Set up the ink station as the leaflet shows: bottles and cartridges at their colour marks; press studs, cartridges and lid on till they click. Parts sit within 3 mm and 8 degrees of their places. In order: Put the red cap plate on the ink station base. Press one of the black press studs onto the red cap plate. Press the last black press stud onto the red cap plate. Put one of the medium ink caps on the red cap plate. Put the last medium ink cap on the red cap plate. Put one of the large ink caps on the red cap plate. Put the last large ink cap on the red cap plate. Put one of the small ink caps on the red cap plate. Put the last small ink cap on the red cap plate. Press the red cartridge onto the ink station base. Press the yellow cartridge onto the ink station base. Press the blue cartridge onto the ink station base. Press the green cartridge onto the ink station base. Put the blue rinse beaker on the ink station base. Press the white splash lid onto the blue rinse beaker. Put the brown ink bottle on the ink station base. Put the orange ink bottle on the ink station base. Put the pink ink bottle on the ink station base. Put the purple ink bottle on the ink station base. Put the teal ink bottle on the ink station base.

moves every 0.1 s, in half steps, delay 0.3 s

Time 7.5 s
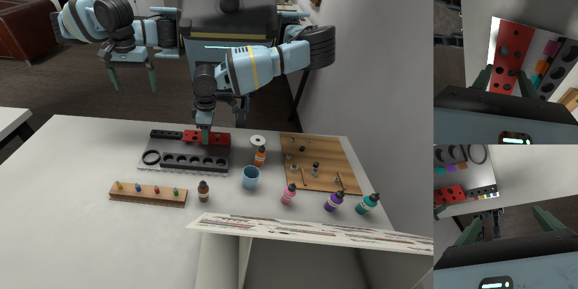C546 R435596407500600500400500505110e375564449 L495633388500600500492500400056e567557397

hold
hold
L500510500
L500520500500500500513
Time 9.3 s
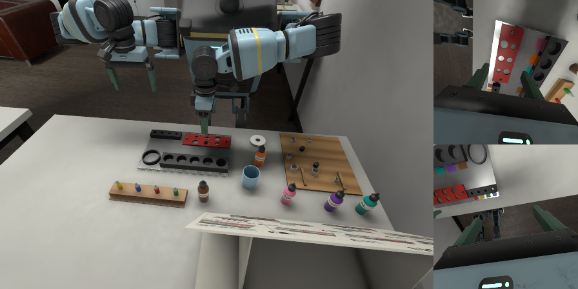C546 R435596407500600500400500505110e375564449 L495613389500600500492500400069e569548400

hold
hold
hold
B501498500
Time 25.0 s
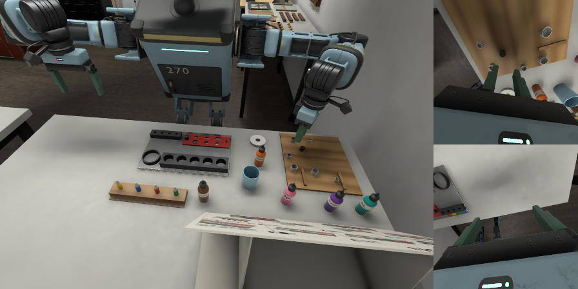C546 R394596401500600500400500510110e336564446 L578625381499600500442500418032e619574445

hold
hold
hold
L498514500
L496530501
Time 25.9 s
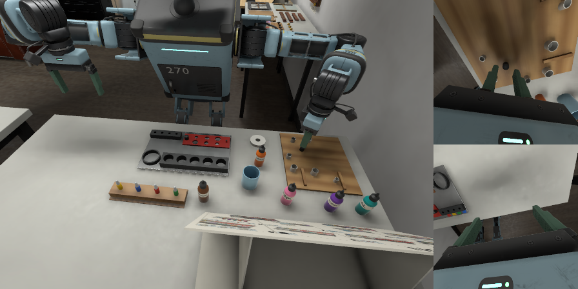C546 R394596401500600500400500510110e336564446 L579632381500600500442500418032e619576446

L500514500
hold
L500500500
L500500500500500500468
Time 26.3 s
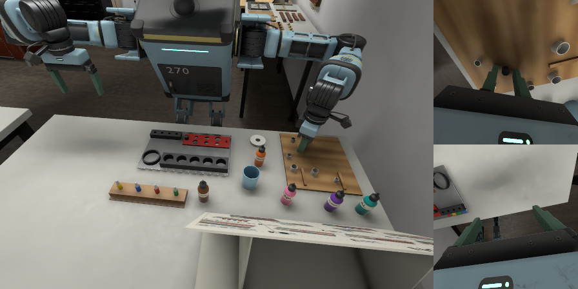C546 R394596401500600500400500510110e336564446 L579637381500600500442500418032e619576446

hold
hold
hold
hold
hold
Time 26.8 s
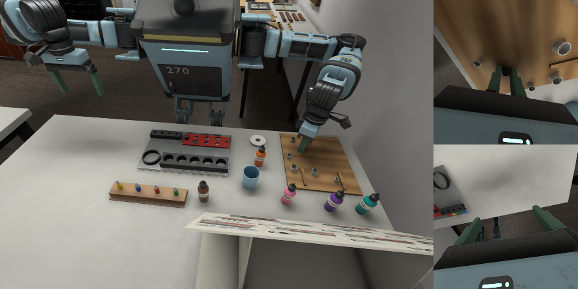C546 R394596401500600500400500510110e336564446 L579637381500600500442500418015e619576446

L496484499
L486466502
L459458505
L431460507
Re502500500 L412470509e484476450
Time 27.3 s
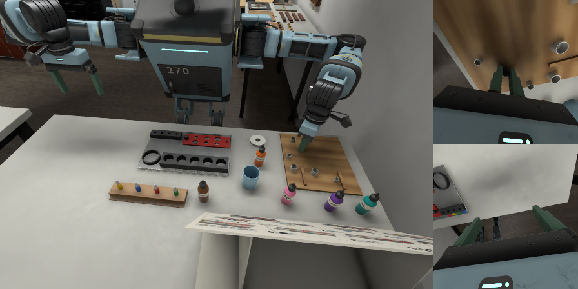C546 R394596401500600500400500510110e336564446 L578634381500600500442500418015e619576445

L404480510e476472438
L400488509e470472434
L398494511e465478427
L398496511e457476424
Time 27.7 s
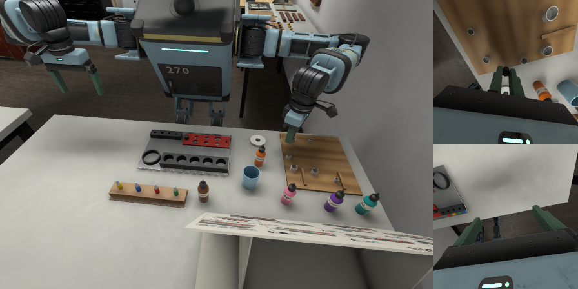C546 R394596401500600500400500510110e336564446 L561627383500600500442500418015e616571435

L398498511e450478421
L398500511e444474422
L400504511
L402508509
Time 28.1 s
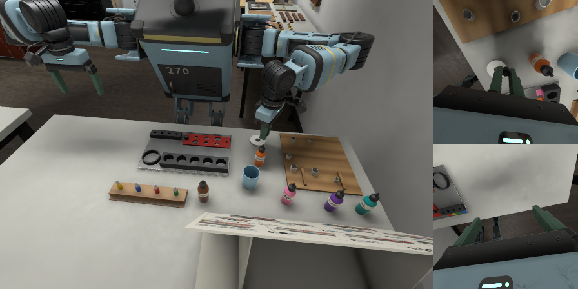C546 R394596401500600500400500510110e336564445 L539626385501600500442500418015e607566419

L410512509
L432520507
L457522505
L481514504500498502500
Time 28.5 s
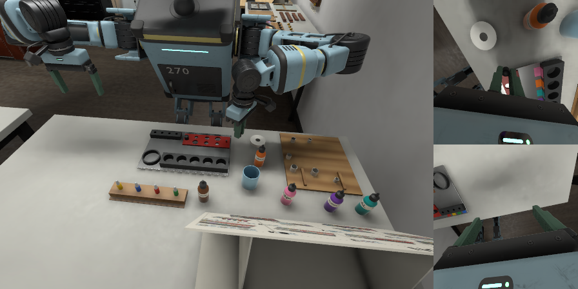C546 R394596401500600500400500510110e336564445 L518628387501600500442500418015e592563403

L496506501
hold
L500500500
L500500500
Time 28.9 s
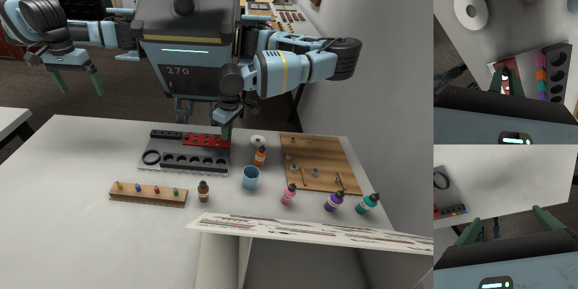C546 R394596401500600500400500510110e336564445 L512631388500600500443500418015e587564399

L500506500
L500514500e494500497
L498514500
L498512500
L500512500
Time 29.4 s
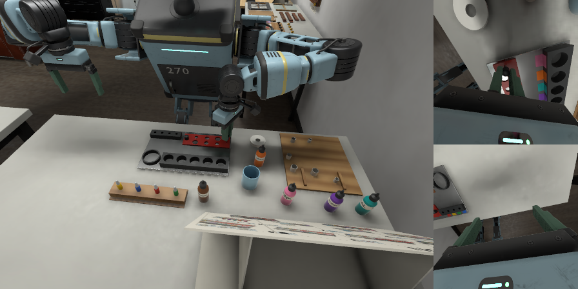C546 R394596401500600500400500510110e336564446 L512632388500600500443500418015e587565398

L500508500
L500508500
hold
hold
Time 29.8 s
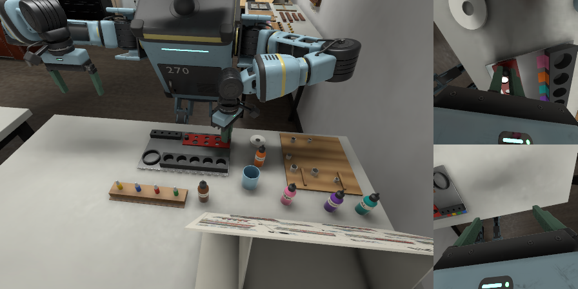C546 R394596401500600500400500510110e336564446 L512634388500600500443500418015e587565398

L500500500
hold
L500504500
L500510500
L500512500
L500514500
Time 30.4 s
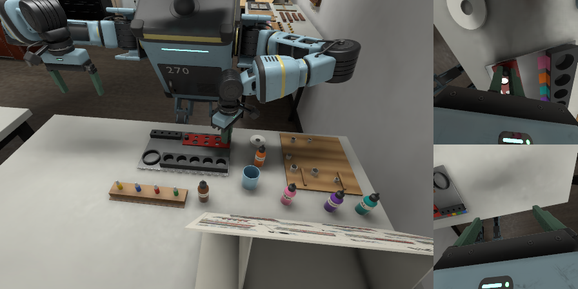C546 R394596401500600500400500510110e336564446 L512635388500600500443500418015e587566398

L500518500
L500520500
L500520500
hold
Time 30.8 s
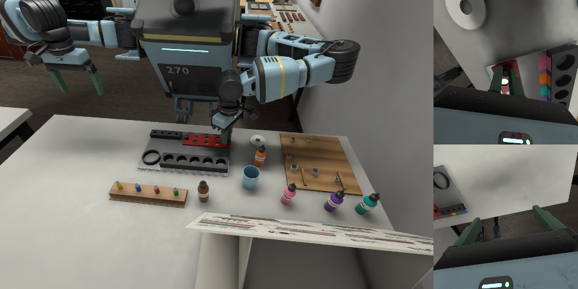C546 R394596401500600500400500510110e336564446 L512636388500600499443500418015e587566398

hold
L500514500
L500508500
L500502500
L500496500
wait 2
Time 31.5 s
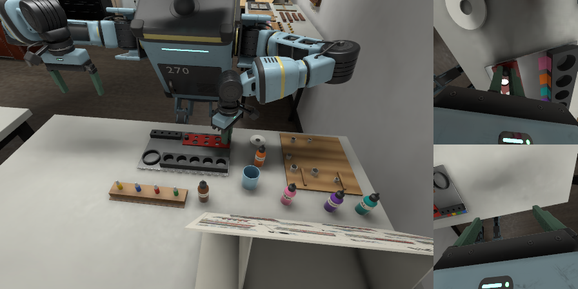C546 R394596401500600500400500510110e336564446 L512636388500600500443500418015e587566398

L500496500500500500510
L500496500500500500507
hold
hold
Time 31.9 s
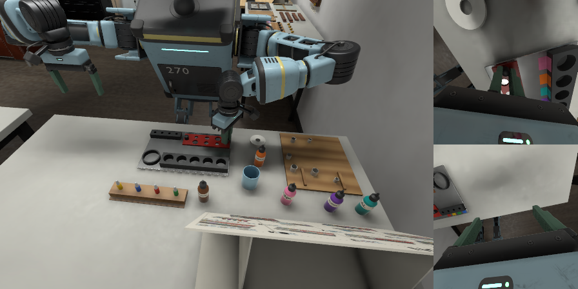C546 R394596401500600500400500510110e336564446 L512636388500600500443500418024e587566398

L500500500
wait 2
L500484500
L504466501
L520452501
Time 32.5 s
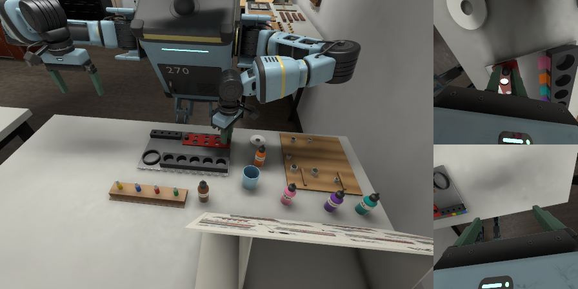C546 R394596401500600500400500510110e336564446 L512635388500600500443500418022e587566398

L544448500500502500510e538478537
L573456495e561488558
L598470489e575500576
L607482482
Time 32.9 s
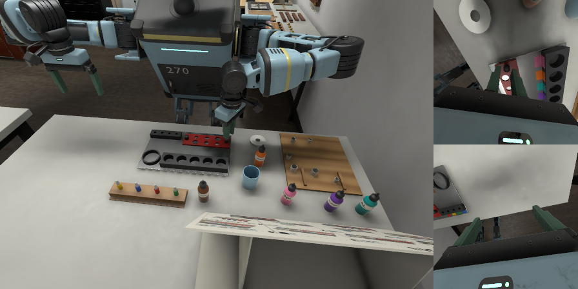C546 R394596401500600500400500510110e336564446 L517626388500600500443500418029e591562402

L608490474
L605496465500500498500
L602500459
L597504452
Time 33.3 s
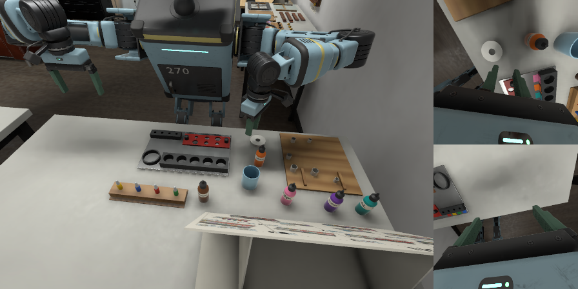C546 R394596401500600500400500510110e336564445 L539621384499600500442499418032e607565419

L589510451
L566518458
L542522469
L520514484
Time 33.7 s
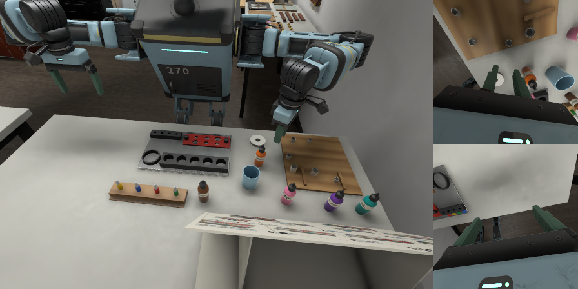C546 R394596401500600500400500510110e336564445 L559622375499600500442500418032e613569429

L507504495
hold
hold
L498516500500502500500
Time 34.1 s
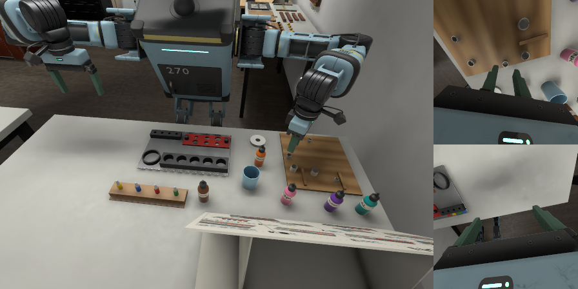C546 R394596401500600500400500510110e336564445 L565625371500600500442500418032e614571430

L498530502e500502498
L498538502e501504496
L498538502e500504498
L500536502
L500526500
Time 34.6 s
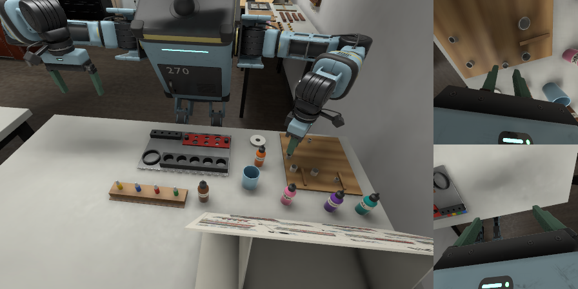C546 R394596401500600500400500510110e336564446 L565629371500600500442500419032e614571430

L500516500
hold
L500500500
L500500500500500500468
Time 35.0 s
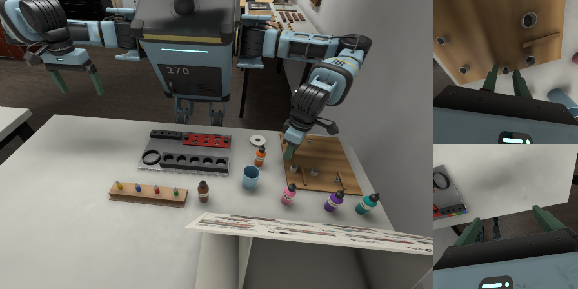C546 R394596401500600500400500510110e336564446 L565636371500600500442500419032e613572429

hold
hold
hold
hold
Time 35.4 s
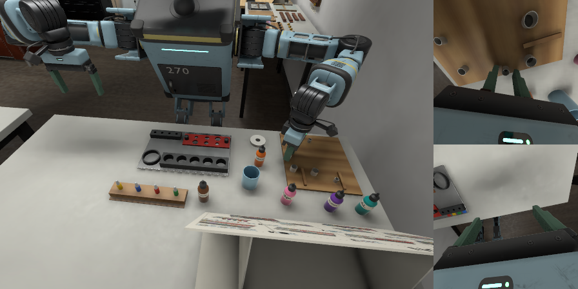C546 R394596401500600500400500510110e336564446 L565636371500600500442500419015e613572429

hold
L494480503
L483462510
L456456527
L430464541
